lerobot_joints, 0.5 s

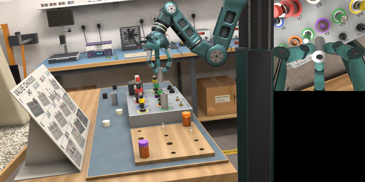R joints 51 13 132 26 -110 156, 328 -239 183, -1 -1 -100, -98 19 1, 21, tips 0 -18 151, 16 9 152, -18 10 152. Torso joints 751. Base. Camera 1274 640 452, -65 -71 -26, -71 69 -10
{"j1.pos": 51.2, "j2.pos": 12.7, "j3.pos": 132.3, "j4.pos": 25.9, "j5.pos": -110.5, "j6.pos": 156.1, "grip.pos": 14, "thumb_x.pos": 0.0, "thumb_y.pos": -17.9, "thumb_z.pos": 151.5, "index_x.pos": 15.7, "index_y.pos": 9.1, "index_z.pos": 151.9, "middle_x.pos": -17.7, "middle_y.pos": 10.2, "middle_z.pos": 151.5, "t1.pos": 750.8, "forward.pos": 0.0, "left.pos": 0.0, "turn_left.pos": 0.0}

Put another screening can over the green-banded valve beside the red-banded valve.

{"j1.pos": 44.2, "j2.pos": 12.1, "j3.pos": 130.6, "j4.pos": 22.1, "j5.pos": -106.5, "j6.pos": 158.7, "grip.pos": 4, "thumb_x.pos": 0.0, "thumb_y.pos": -0.8, "thumb_z.pos": 142.7, "index_x.pos": -7.9, "index_y.pos": -4.1, "index_z.pos": 137.1, "middle_x.pos": 5.2, "middle_y.pos": -3.1, "middle_z.pos": 137.5, "t1.pos": 750.8, "forward.pos": 0.0, "left.pos": 0.0, "turn_left.pos": 0.0}
